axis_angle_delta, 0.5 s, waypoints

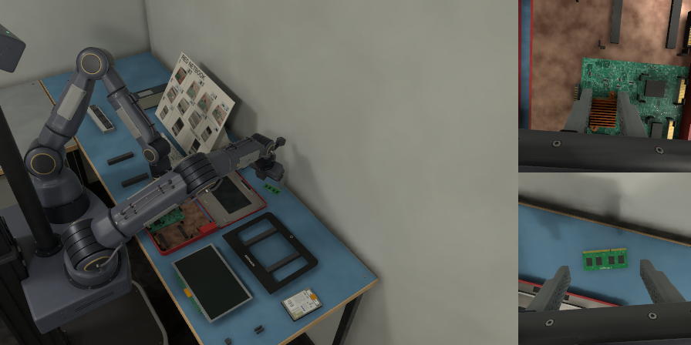R 710 -128 59, 33 12 -93, 33 -94 0, 82. L 359 -36 25, -1 -28 -96, -100 -1 1, 29. Base. Camera -8 -1016 1160, 44 58 -68, 83 -56 5

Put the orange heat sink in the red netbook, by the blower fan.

right position: 0.0 0.0 0.0
left position: 0.0 0.0 -0.1; gripper: 4.4
base: 0.0 0.0 0.0
